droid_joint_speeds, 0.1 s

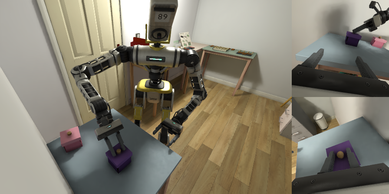R joints 72 44 -87 89 -104 32 2, 591 -111 87, 53 53 -66, 70 -71 0, 35. L joints -8 27 -29 109 -134 2 -27, 443 80 28, 82 -56 -7, -56 -83 0, 95. Torso joints 376. Base. Camera 919 32 590, -83 -9 -55, -12 99 3

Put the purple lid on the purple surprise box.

[0.09, 0.11, 0.05, 0.16, 0.03, 0.12, 0.04, 0.68, -0.01, 0.00, 0.00, 0.01, 0.00, 0.00, 0.00, 0.14, 0.000, 0.000, 0.000, 0.00]
